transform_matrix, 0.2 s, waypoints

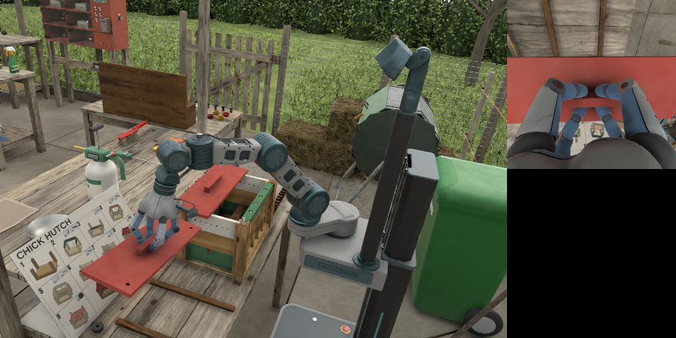R 533 513 267, 17 19 -97, 69 68 25, 27, tips 0 -23 155, 23 0 156, 0 23 156, -23 0 156. Base. Camera 25 1245 950, 26 -85 -45, -94 -33 8
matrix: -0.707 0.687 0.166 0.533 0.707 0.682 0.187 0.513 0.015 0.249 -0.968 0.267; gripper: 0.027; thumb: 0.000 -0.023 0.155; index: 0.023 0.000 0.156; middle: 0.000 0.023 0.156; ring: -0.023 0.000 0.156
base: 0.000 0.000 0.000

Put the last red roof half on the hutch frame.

matrix: -0.713 0.679 0.176 0.525 0.702 0.684 0.199 0.489 0.015 0.266 -0.964 0.318; gripper: 0.012; thumb: 0.000 -0.001 0.143; index: -0.012 0.000 0.133; middle: 0.000 -0.011 0.134; ring: 0.011 0.000 0.133
